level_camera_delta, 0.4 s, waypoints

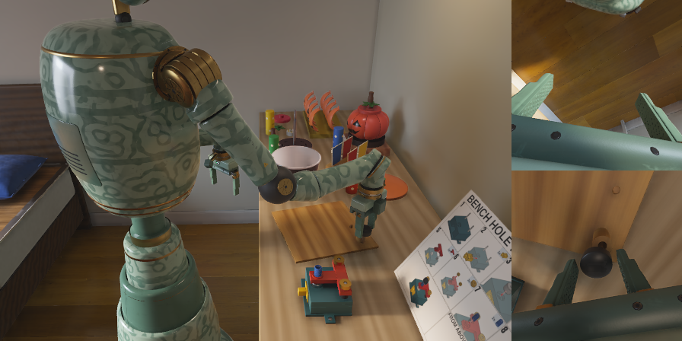R 301 706 929, 0 100 0, 74 0 68, 52. L -135 742 1253, 0 100 0, -72 0 69, 110. Base. Camera 773, -1 48 88, 100 3 0

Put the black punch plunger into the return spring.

R500501500500500500485 L500500500 B500500500
